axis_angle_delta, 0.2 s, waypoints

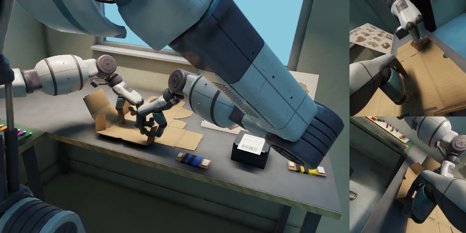R 480 -70 48, -1 0 -100, 11 99 0, 0, tips 25 43 134, 29 62 134, 8 58 84. L 600 65 23, 1 -1 -100, -12 99 -1, 32, tips 22 -23 153, 21 -96 155, 8 -55 93. Base. Camera -349 -413 575, 86 26 -44, 31 -95 5

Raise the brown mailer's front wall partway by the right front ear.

right position: 2.9 0.0 0.6; rotation: -0.01 -0.28 -0.96 0.3; thumb: 0.1 1.9 -1.0; index: 0.2 -1.3 -1.0; middle: 0.0 0.0 -0.3
left position: -0.4 0.0 -2.0; rotation: 0.46 0.85 -0.24 0.6; gripper: 3.6; thumb: 0.0 0.0 0.1; index: -0.2 -0.8 0.0; middle: 0.0 0.0 0.1
base: 0.0 0.0 0.0
